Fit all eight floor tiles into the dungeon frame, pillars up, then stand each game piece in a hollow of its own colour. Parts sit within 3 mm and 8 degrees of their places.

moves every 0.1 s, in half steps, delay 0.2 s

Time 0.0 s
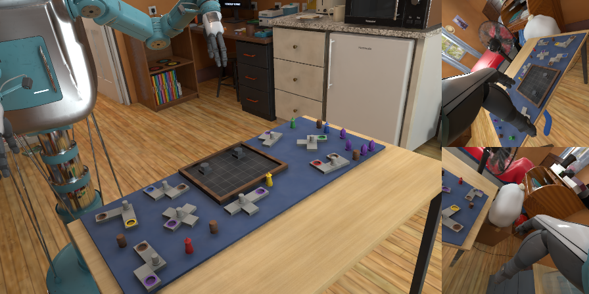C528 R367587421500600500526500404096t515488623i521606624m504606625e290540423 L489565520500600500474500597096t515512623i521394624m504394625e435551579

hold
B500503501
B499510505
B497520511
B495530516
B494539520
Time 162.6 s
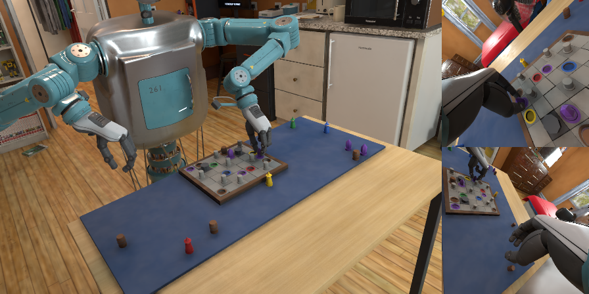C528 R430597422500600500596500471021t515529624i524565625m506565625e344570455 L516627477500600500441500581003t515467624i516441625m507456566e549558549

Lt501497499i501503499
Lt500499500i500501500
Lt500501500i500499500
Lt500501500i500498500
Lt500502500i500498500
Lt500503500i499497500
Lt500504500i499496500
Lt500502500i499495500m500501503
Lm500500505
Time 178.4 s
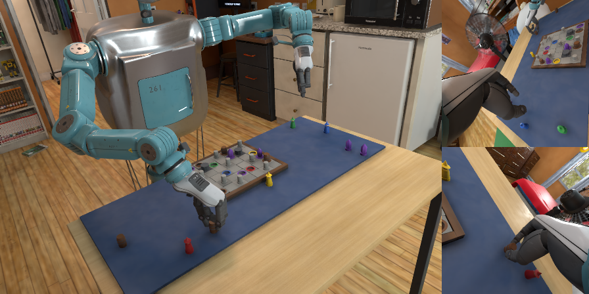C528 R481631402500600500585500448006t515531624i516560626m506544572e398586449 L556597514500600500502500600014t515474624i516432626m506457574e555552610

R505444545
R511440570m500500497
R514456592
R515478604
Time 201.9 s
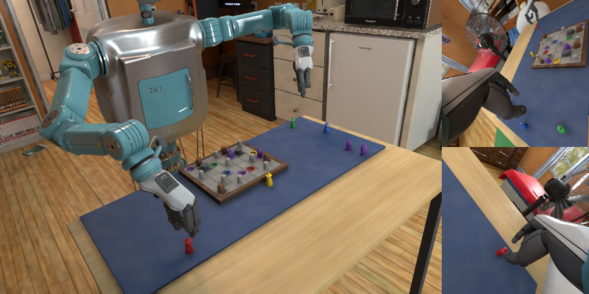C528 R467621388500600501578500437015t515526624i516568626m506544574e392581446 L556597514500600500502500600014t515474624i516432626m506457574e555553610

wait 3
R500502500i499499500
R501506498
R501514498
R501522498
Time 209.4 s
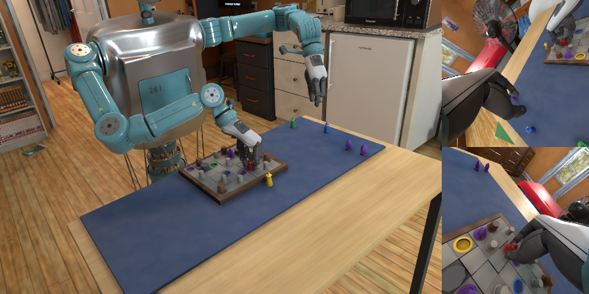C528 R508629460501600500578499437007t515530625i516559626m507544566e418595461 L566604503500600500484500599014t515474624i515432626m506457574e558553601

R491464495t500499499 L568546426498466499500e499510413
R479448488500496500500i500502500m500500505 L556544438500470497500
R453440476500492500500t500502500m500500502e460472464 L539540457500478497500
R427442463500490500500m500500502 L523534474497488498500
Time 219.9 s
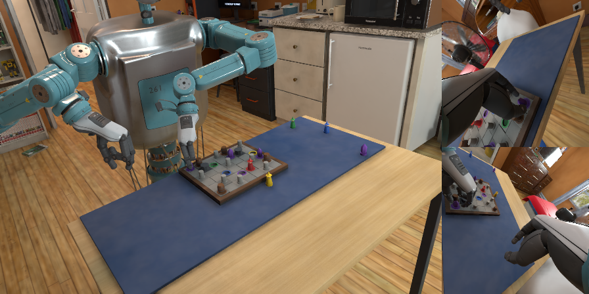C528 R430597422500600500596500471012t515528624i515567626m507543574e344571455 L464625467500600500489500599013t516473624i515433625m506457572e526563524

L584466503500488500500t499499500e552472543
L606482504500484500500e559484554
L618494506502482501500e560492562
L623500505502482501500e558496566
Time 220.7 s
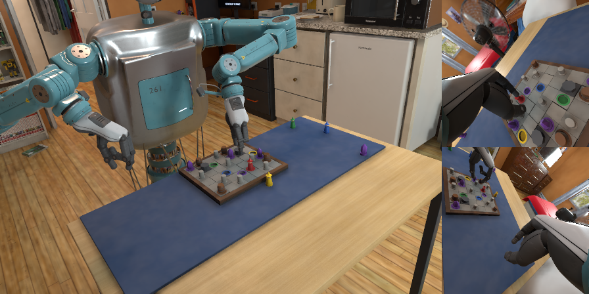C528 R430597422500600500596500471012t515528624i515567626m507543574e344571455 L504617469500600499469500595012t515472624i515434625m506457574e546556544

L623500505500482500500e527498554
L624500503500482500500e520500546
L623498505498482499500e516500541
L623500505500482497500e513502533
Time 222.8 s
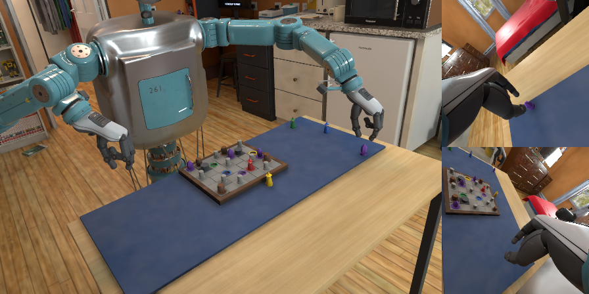C528 R430597422500600500596500471012t515528624i515567626m507543574e344571455 L593621473500600499431501573012t515472624i515434625m506457574e554560559

L500502500t500501500i500499500
L501504498
L501512498
L501520498
L501528498
L500532500
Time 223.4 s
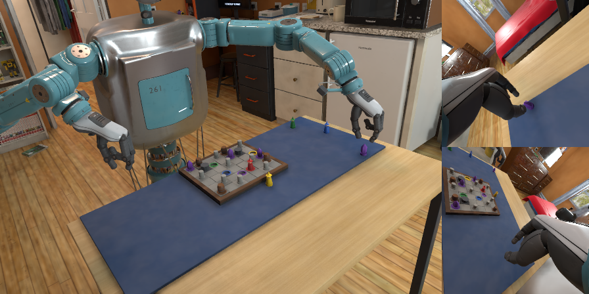C528 R430597422500600500596500471012t515528624i515567626m507543574e344571455 L593622472500600499431501573013t515473624i516433625m506456574e554561559

L498530499
L500524500
L500514500
L500506500
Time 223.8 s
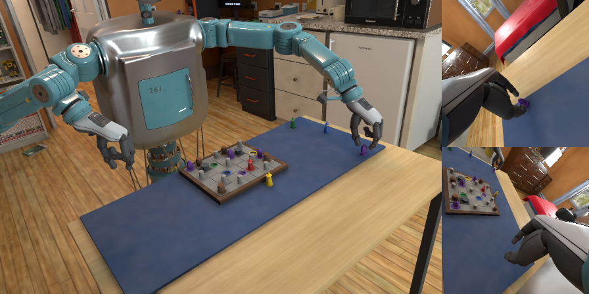C528 R430597422500600500596500471012t515528624i515567626m507543574e344571455 L593629472500600499431501573013t515473624i516433625m506456574e553564558

hold
L500502500
hold
hold
Lt500498500i499502500
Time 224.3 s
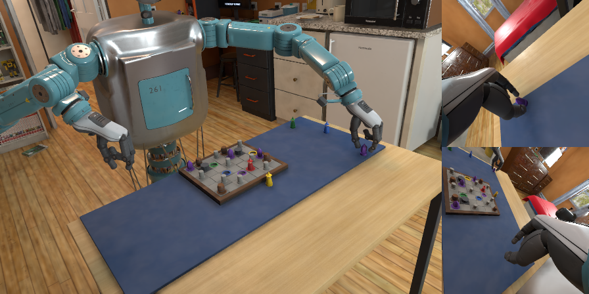C528 R430597422500600500596500471012t515528624i515567626m507543574e344571455 L593630472500600499431501573013t515473624i516433625m506456574e553565557

Lt500496500i500504500
Li500504500
Lt500496500i500505500
Lt500497500i500505500
Lt500497500i500505500
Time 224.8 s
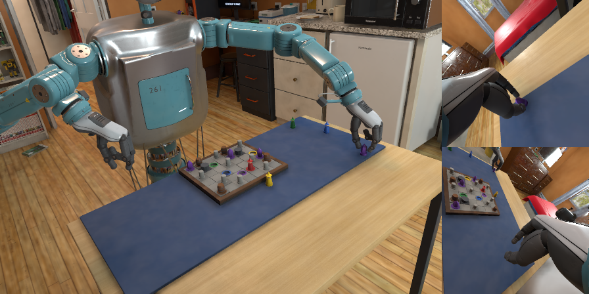C528 R430597422500600500596500471012t515528624i515567626m507543574e344571455 L593630472500600499431501573008t515470624i515437625m506456574e553565557

Lt500497500i501505500
Lt500499500i500502499
Lt501495499i501506498m500500498
Lm500500497
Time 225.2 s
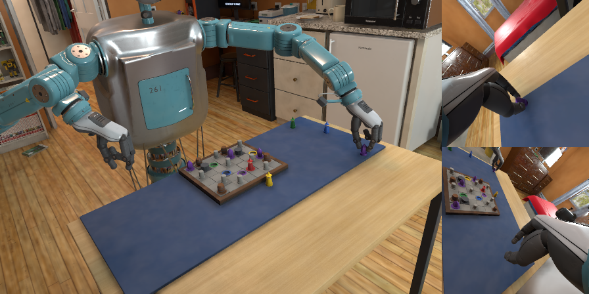C528 R430597422500600500596500471012t515528624i515567626m507543574e344571455 L593630472500600499431501573004t515468624i516441626m506456574e553565557

L500500500t501493498i501506498
L500496500m500500497
L498488499m500500497
L490468497t500495499m500500497
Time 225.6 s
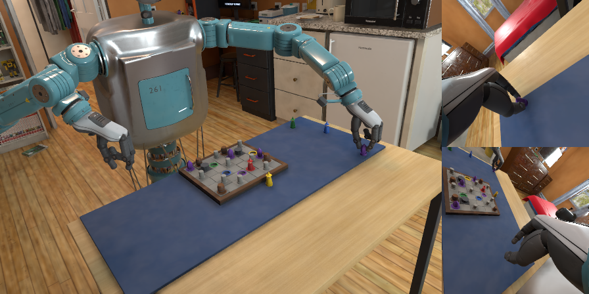C528 R430597422500600500596500471012t515528624i515567626m507543574e344571455 L593630472500600499431501573003t515467624i516442625m506456571e553565557

L475450496
L451440492502504501500m500500497e507460513
L421442487502508501500e505458509
L400456482500508500500e502468507
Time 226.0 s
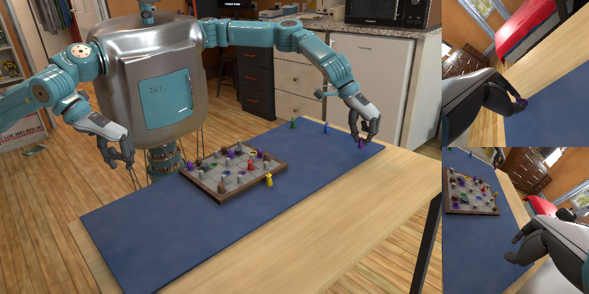C528 R430597422500600500596500471012t515528624i515567626m507543574e344571455 L590622471500600499432501573003t515467624i516442625m507456568e554562559

L386474480500508500500t501493498i501505499e498480496
L380490478502510501500e494488485
L378498478502510501500e490492474
L379500479502510501500e486494469
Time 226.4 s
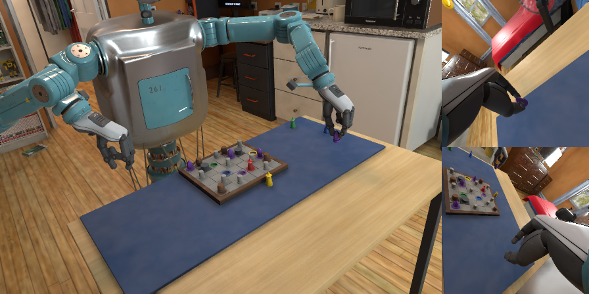C528 R430597422500600500596500471012t515528624i515567626m507543574e344571455 L568614468501600499436501577003t515467624i516441625m507456566e554555560

L379500479500510500500e482496461
L379500479500510500500e477494454
L379500479502510501500
L379500479502510501500
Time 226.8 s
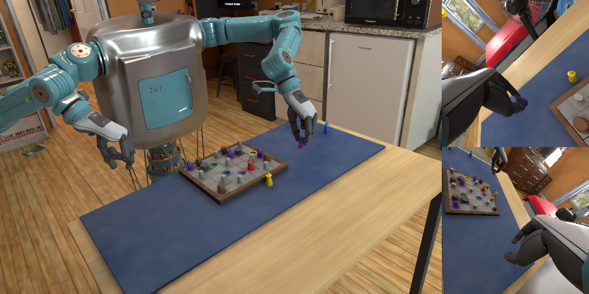C528 R430597422500600500596500471012t515528624i515567626m507543574e344571455 L545614464501600500441501581003t515467624i516441626m507456566e551554554

L379502479502510501500
L386504480500510500500e459500445
L398508481500510500500e460500451
L421518487e465510460
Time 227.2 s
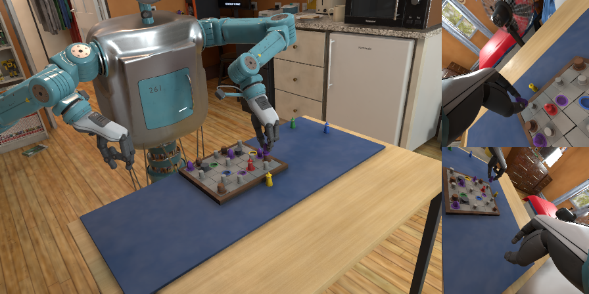C528 R430597422500600500596500471012t515528624i515567626m507543574e344571455 L517614459500600500448500585003t515467624i516441626m507456566e545554542

L448532492499504502500e475520473
L475540496e487522485
L491540498
L500530500
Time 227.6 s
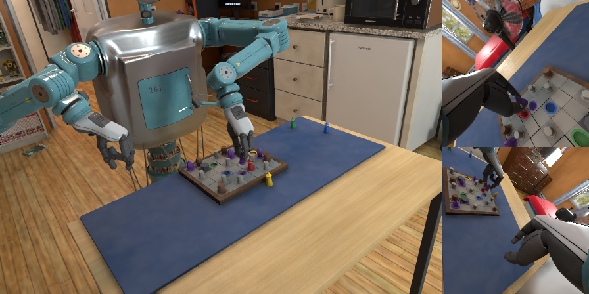C528 R430597422500600500596500471012t515528624i515567626m507543574e344571455 L502619456500600500452500588003t515467624i516441626m507456566e537556533

L500516500
hold
hold
hold
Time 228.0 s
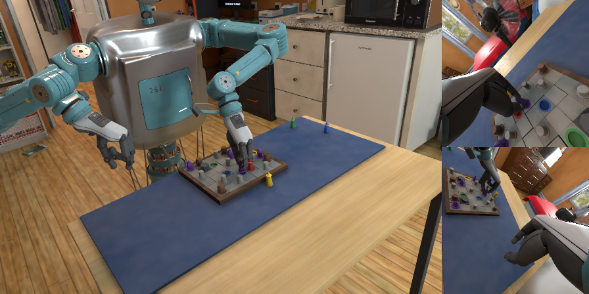C528 R430597422500600500596500471012t515528624i515567626m507543574e344571455 L501624456500600500452500588003t515467624i516441626m507456566e537559533

L500500500
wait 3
L500502500
L500504500498500499500
L501506498
L500510500
L500512500
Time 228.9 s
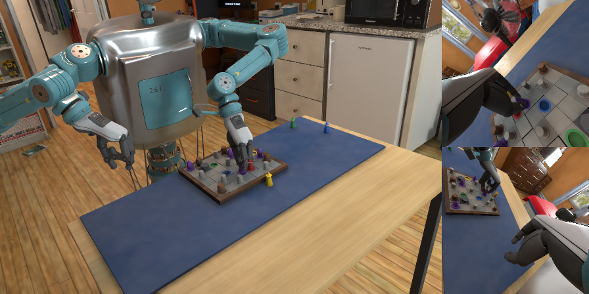C528 R430597422500600500596500471012t515528624i515567626m507543574e344571455 L502625456500600499452501588003t515467624i516441626m507456566e536560533

L500510500
L500508500
L500506500
hold
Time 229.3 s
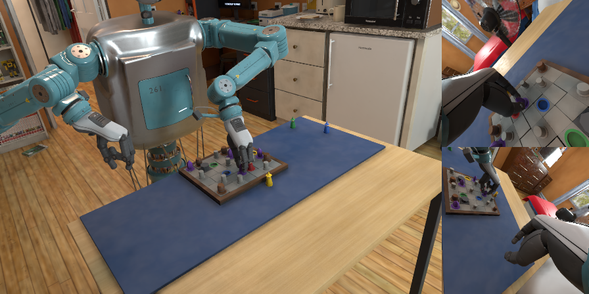C528 R430597422500600500596500471012t515528624i515567626m507543574e344571455 L502627456500600499452501588003t515467624i516441626m507456566e536561532

L500502500
hold
hold
Lt501497499i500504499
Lt500499500i500501500
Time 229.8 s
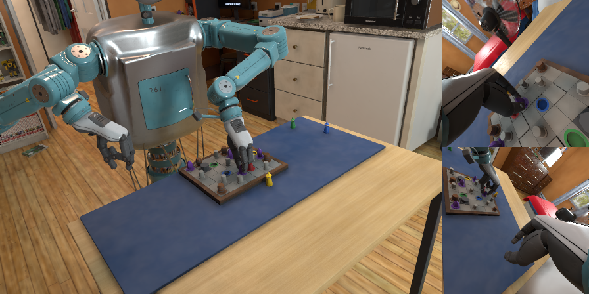C528 R430597422500600500596500471012t515528624i515567626m507543574e344571455 L502628456501600499452501588003t515467624i516441626m507456566e536561532

Lt500501500i500499500
Lt500501500i500498500
Lt500502500i500498500
Lt500503500i500497500
Lt500505500i499495500m500500502
Lt500503500m500499503
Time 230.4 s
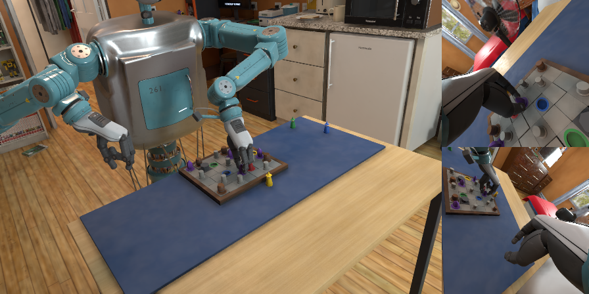C528 R430597422500600500596500471012t515528624i515567626m507543574e344571455 L502628456500600499452501588006t515469624i516439626m507456566e536561532

Lm500499504
Lm500499504
L500498500m500500502
L500492500m499500502
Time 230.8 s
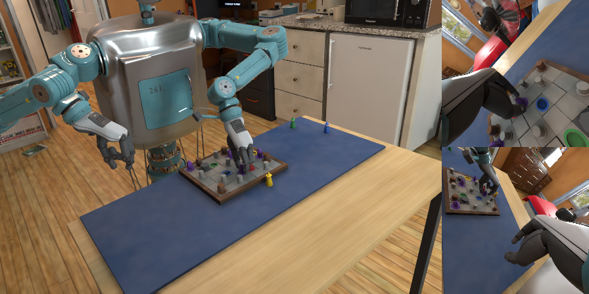C528 R430597422500600500596500471012t515528624i515567626m507543574e344571455 L502628456500600499452501588012t515472624i515434626m507455569e536561532

L502482501m499500502
L503464505
L509452515
L523456533500502500500m500501501e530468533
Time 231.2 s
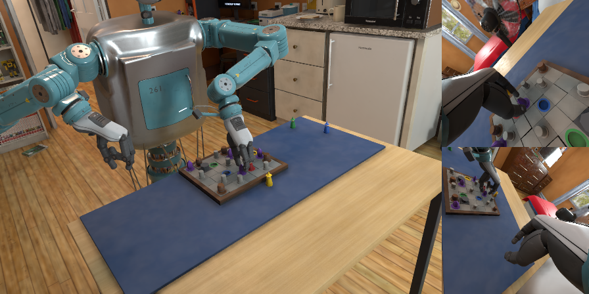C528 R430597422500600500596500471012t515528624i515567626m507543574e344571455 L502625456501600499452501588013t515472624i515434626m506455572e536561533

L540468556e545470553
L555484579500504500500m500501501e558482578
L566496595502506501500m500500501e563492598
L571498601502506501500e559494612
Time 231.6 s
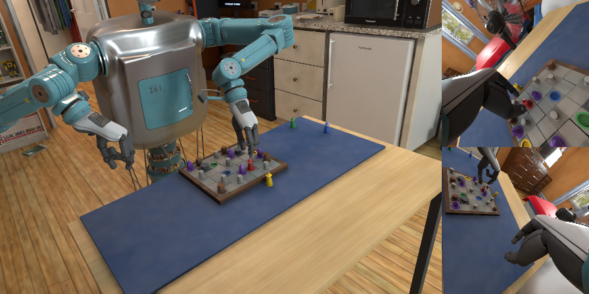C528 R430597422500600500596500471012t515528624i515567626m507543574e344571455 L508617465501600498453502588012t515472624i515434626m506456573e543554540

L571500604503506500500e550496621
L570500605503506500500e540498630
L570502605e528500636
L573502605502504501500
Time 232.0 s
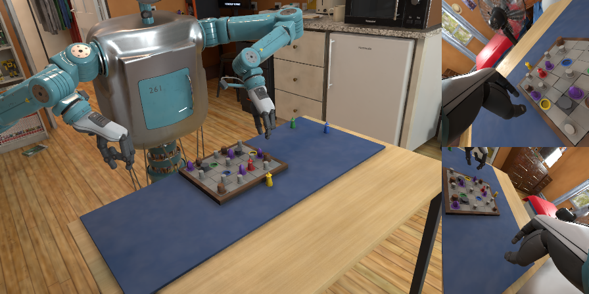C528 R430597422500600500596500471012t515528624i515567626m507543574e344571455 L522616486501600499457501590012t515472624i515434626m506456574e555553563

L571500604503506500500
L571500604503506500500
L569502600502506501500
L563504592
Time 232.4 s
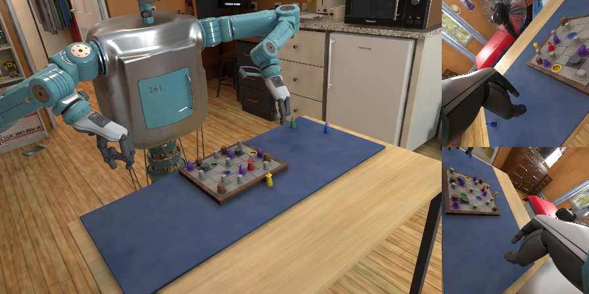C528 R430597422500600500596500471012t515528624i515567626m507543574e344571455 L537616509500600499461501592012t515472624i515434626m506456574e559554594

L552508576501504498500
L536516551
L521520529
L509516512502500501500
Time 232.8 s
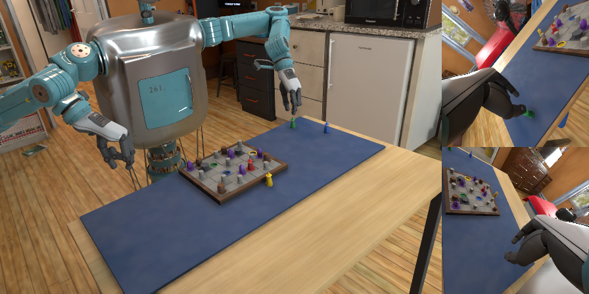C528 R430597422500600500596500471012t515528624i515567626m507543574e344571455 L550618527501600499464501593012t515472624i515434626m506456574e551557620

L503510502
L500506500
L500502500
hold
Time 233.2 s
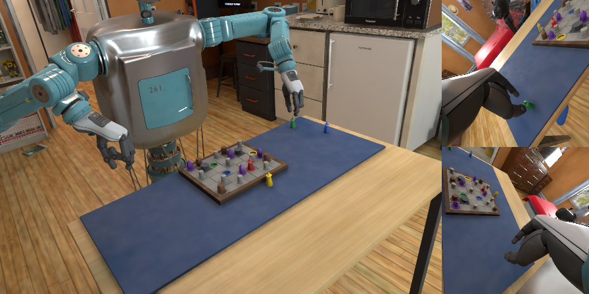C528 R430597422500600500596500471012t515528624i515567626m507543574e344571455 L551621529500600500464500593012t515472624i515434626m506456574e549558623

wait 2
L500502500t500501500i500499499
L500504500
L500512500i500499500
L500522500
L500530500
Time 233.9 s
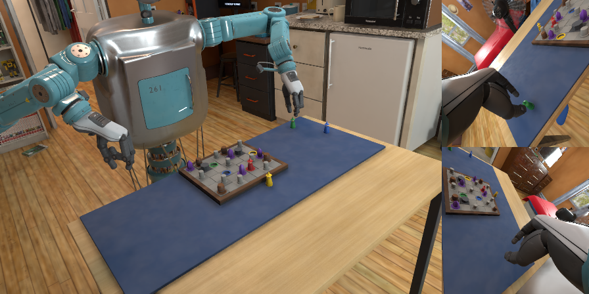C528 R430597422500600500596500471012t515528624i515567626m507543574e344571455 L551621529500600500464500593013t515473624i515434625m506456574e549558623

L500532500
L500530500
L500526500
L500516500
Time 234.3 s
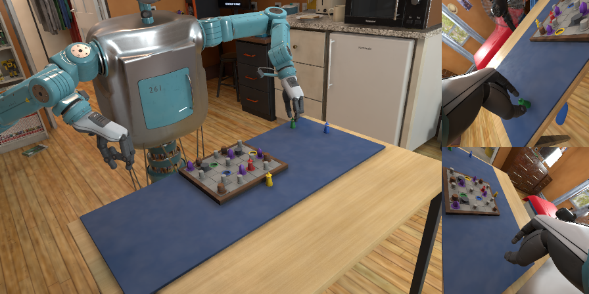C528 R430597422500600500596500471012t515528624i515567626m507543574e344571455 L551627529500600500464500593014t515473624i515433626m506456574e550559622

L500508500
hold
hold
hold
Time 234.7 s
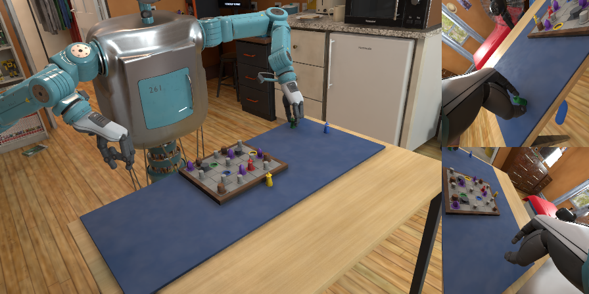C528 R430597422500600500596500471012t515528624i515567626m507543574e344571455 L551631529500600500464500593014t515473624i515433626m506456574e551559621

Lt500495500i500506500
hold
Lt500495500i500506500
Lt500496500i501507500
Lt500496500i501506500
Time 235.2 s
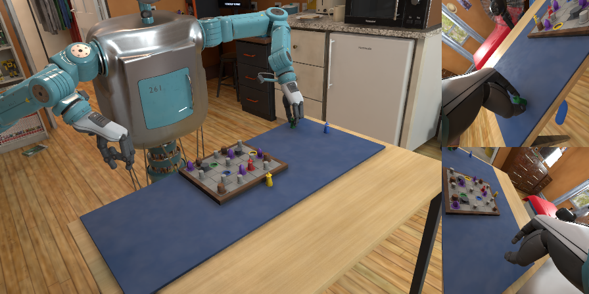C528 R430597422500600500596500471012t515528624i515567626m507543574e344571455 L551631529500600500464500593007t515469624i515438626m506456574e551559621

Lt500496500i501507500
Lt500497499i500504498
Lt501494498i501507497m500500497
L500498500
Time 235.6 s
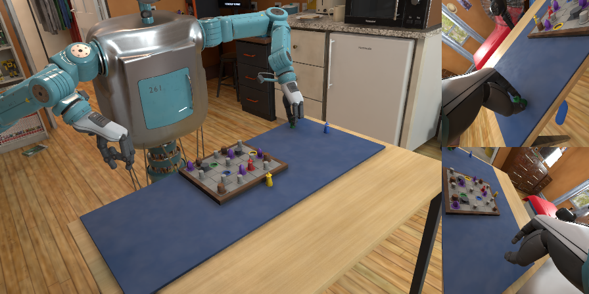C528 R430597422500600500596500471012t515528624i515567626m507543574e344571455 L551631529500600500464500593003t515468625i516442627m506456574e551559621

L500492500t501491498i501508498m500500497
L497478495m500500497
L489460489
L473446473500502500500m500500497
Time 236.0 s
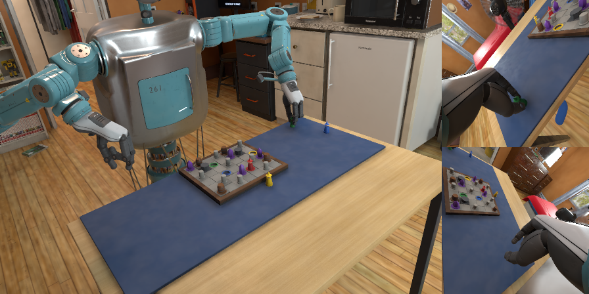C528 R430597422500600500596500471012t515528624i515567626m507543574e344571455 L551629529500600500464500593003t515467624i516442626m506456571e551559621

L451438452500504500500
L432446434500504500500m500500497e533474419
L419464422500504500500e535470390
L413480417500504500500
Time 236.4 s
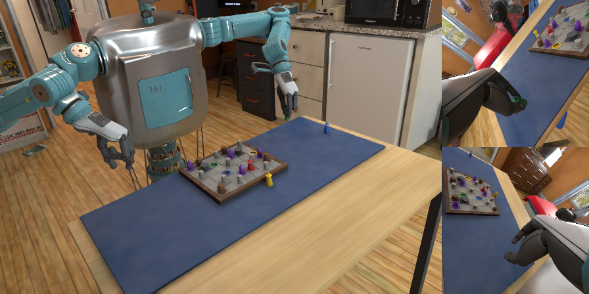C528 R430597422500600500596500471012t515528624i515567626m507543574e344571455 L544618522500600500466500594003t515467625i516442626m506456568e553558617

L406494416500506500500
L406500419500506500500
L406500419500506500500e490490357
L404500422499506502500e476490362
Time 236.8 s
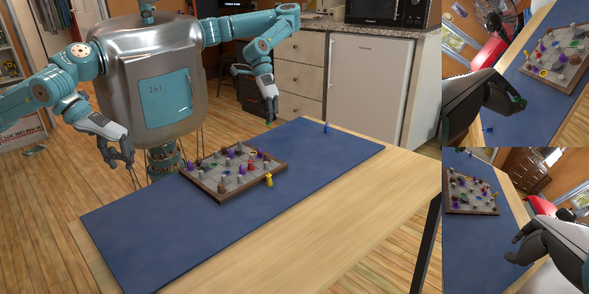C528 R430597422500600500596500471012t515528624i515567626m507543574e344571455 L525614504501600500469500595003t515467625i516442626m506456566e559553591

L402500424e464494368
L401502425500504500500e453502375
L398502426498506499500e441506380
L403512432500506500500e437512395
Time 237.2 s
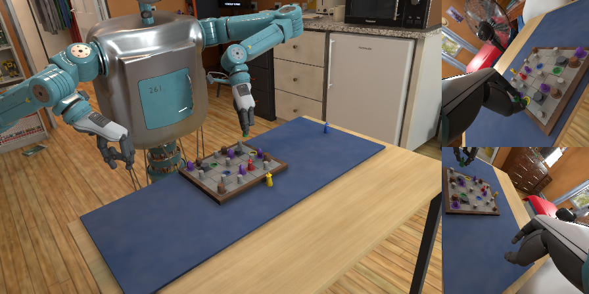C528 R430597422500600500596500471012t515528624i515567626m507543574e344571455 L504615488500600501472499596003t515467625i516442626m506456566e554551561

L413526439499506502500e438522411
L432538454e449528435
L458544472
L480534487
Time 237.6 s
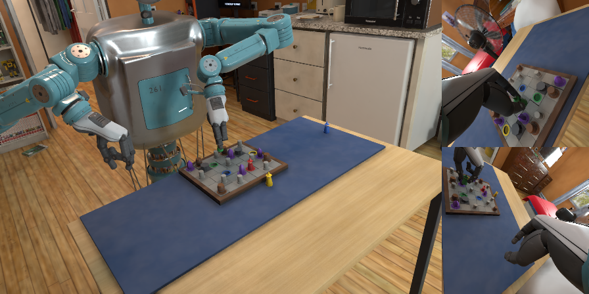C528 R430597422500600500596500471012t515528624i515567626m507543574e344571455 L485618474500600501476499597003t515467625i516442626m506456566e541553538

L494522495
L498512499
hold
hold
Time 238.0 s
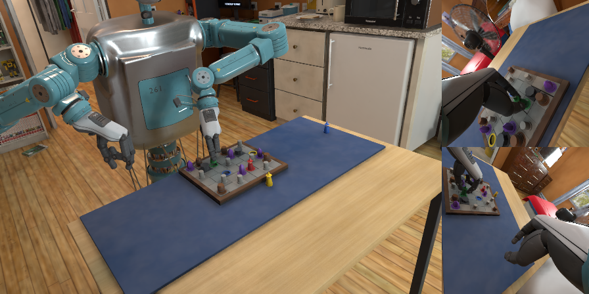C528 R430597422500600500596500471012t515528624i515567626m507543574e344571455 L481625471500600500476500597003t515467625i516442626m506456566e536559532

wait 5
L500502500
L501504498
L500506497
L500510497
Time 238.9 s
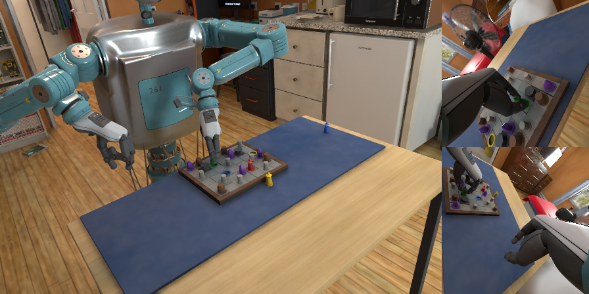C528 R430597422500600500596500471012t515528624i515567626m507543574e344571455 L481625471500600500476500597003t515467625i516442626m506456566e536559532

L500512500
L500512500
L500510500
hold
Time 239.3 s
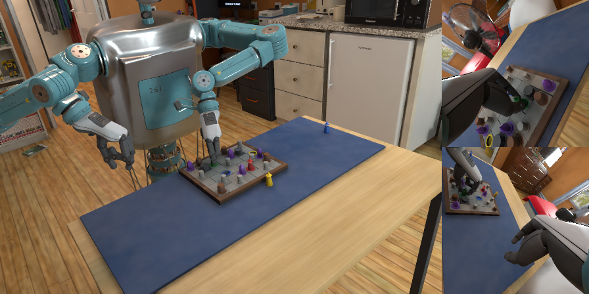C528 R430597422500600500596500471012t515528624i515567626m507543574e344571455 L481627471500600500476500597003t515467625i516442626m506456566e536560532

hold
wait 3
Lt500495499i501506499
Lt500499500i500501500
Lt500501500i500499500
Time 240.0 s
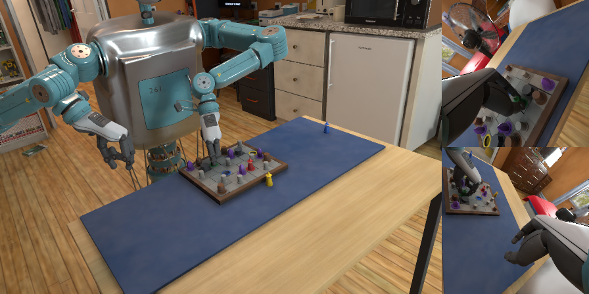C528 R430597422500600500596500471012t515528624i515567626m507543574e344571455 L481628470500600500476500597003t515467625i516442627m506456566e536561532

Lt500501500i500499500
Lt500502500i500498500
Lt500503500i499497500
Lt500506500i499491499m500500502
Li499493499
Lt500501499i500495499m500500502
Lm500500502
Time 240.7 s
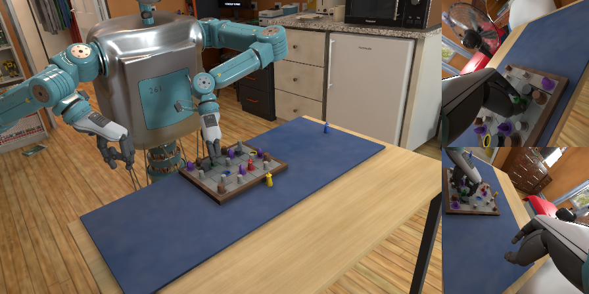C528 R430597422500600500596500471012t515528624i515567626m507543574e344571455 L481628471500600500476500597009t515471625i515438626m506456567e536561532

Lm500500502
L500494500m500500502
L500484500i500501500m500500502
L500468500i500501500m500500502
